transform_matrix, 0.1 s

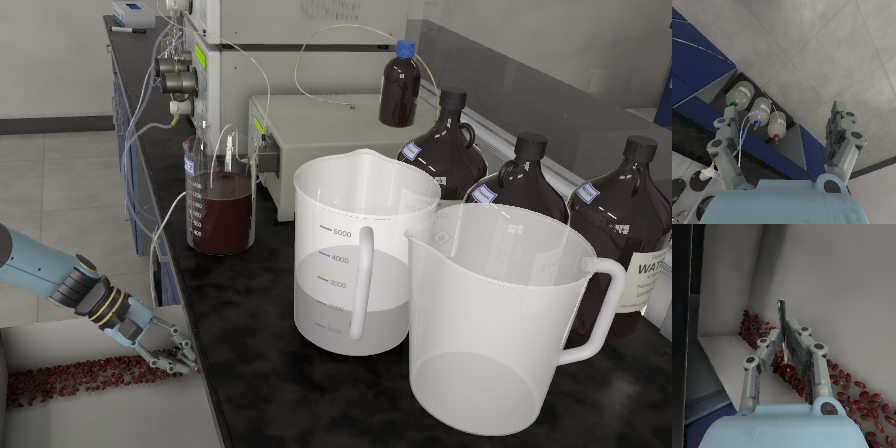R 362 -497 693, 36 -65 -66, -74 23 -63, 7. L 615 241 984, 0 0 -100, 0 100 0, 104. Camera -345 -1029 1425, 82 33 -46, 42 -91 8
right matrix: -0.565 -0.740 0.364 0.362 -0.721 0.230 -0.654 -0.497 0.400 -0.632 -0.664 0.693; gripper: 0.007
left matrix: -1.000 0.000 -0.001 0.615 0.000 1.000 0.000 0.241 0.001 0.000 -1.000 0.984; gripper: 0.104

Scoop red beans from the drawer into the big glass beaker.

right matrix: -0.565 -0.740 0.365 0.351 -0.722 0.229 -0.652 -0.481 0.399 -0.632 -0.664 0.692; gripper: 0.000
